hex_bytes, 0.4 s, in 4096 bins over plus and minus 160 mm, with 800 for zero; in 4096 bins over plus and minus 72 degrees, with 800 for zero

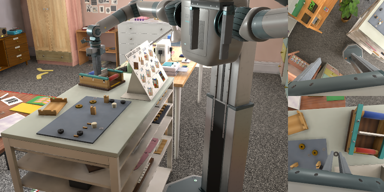R -301 552 1742, 0 100 0, 51 0 86, 21. L 183 203 839, -1 100 0, -45 0 89, 128. Base. Camera 698, -1 38 92, 100 2 0

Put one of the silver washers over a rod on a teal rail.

A0DABA8E5800800800FFF800800800800800800000800800800
